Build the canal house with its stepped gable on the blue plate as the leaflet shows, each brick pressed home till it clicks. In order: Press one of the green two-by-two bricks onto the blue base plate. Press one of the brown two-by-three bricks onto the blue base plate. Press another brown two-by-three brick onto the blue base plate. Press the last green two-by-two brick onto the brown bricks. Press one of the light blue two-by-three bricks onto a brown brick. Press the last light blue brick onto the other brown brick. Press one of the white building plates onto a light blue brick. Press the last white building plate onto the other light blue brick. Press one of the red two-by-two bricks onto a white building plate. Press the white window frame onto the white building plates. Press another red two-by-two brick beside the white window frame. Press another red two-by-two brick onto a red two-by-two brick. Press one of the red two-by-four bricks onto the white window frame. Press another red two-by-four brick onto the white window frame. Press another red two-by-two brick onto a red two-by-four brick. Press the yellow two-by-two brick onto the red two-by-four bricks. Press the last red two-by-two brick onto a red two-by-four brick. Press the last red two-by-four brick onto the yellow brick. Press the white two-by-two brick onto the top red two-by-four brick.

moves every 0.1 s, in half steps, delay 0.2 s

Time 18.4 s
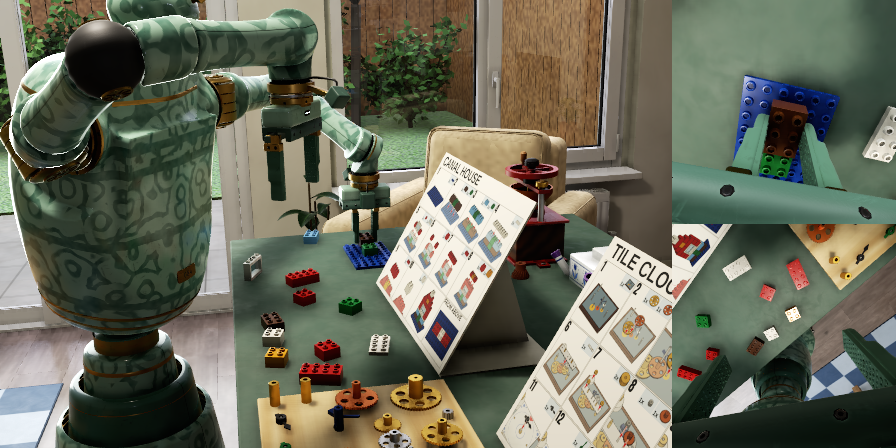C516 R485561535501600500463500407110e434508484 L515628678500600499598501518030e467544724

L500502500
hold
hold
hold
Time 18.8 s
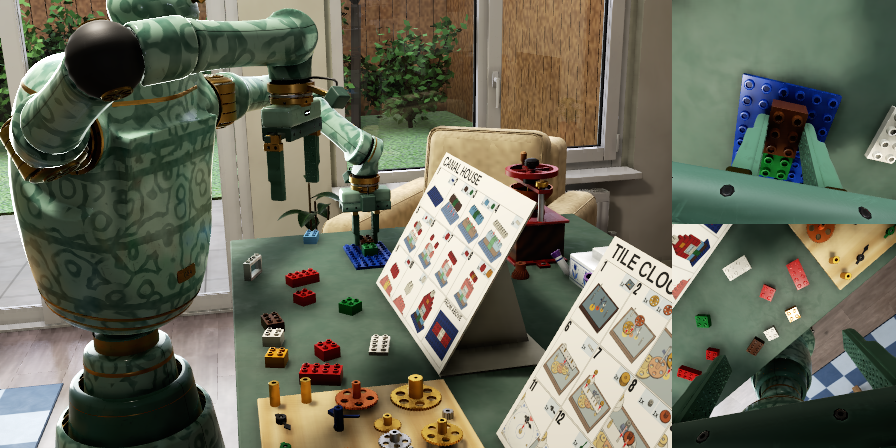C516 R485561535501600500463501407110e434508484 L515629678500600499598500518030e467544724

hold
hold
L498500501
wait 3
L499500498
L499504498
L498510501
L499516503
L499522503
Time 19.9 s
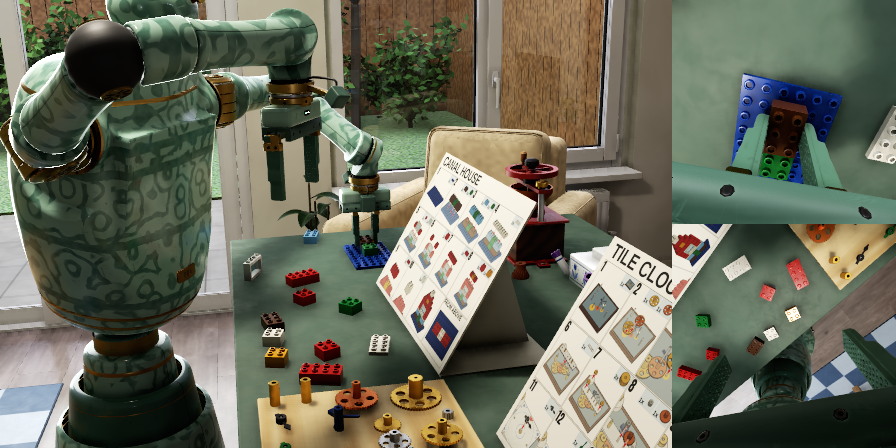C516 R484561535501600500463501407110e434508485 L515629677500600499598500518030e468544724

L499524503
L499522503
L499510503
L499500503
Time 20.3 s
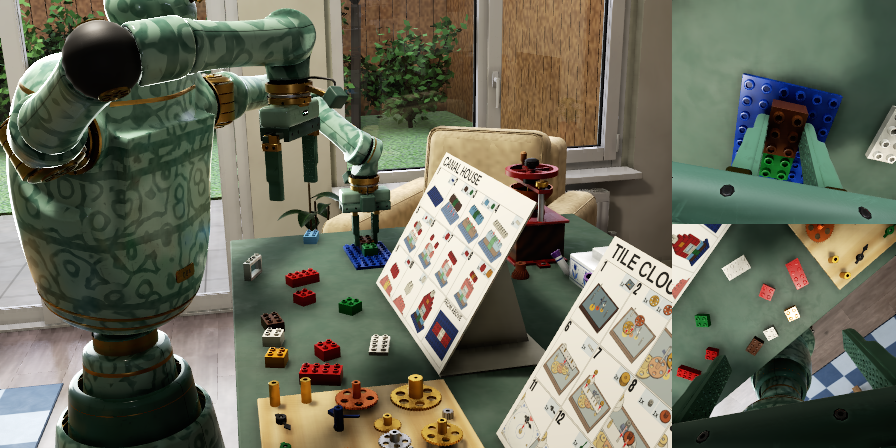C516 R484561535501600500463501407110e434508484 L515629677500600499598500518030e468544724

L498498501
hold
hold
L500498500
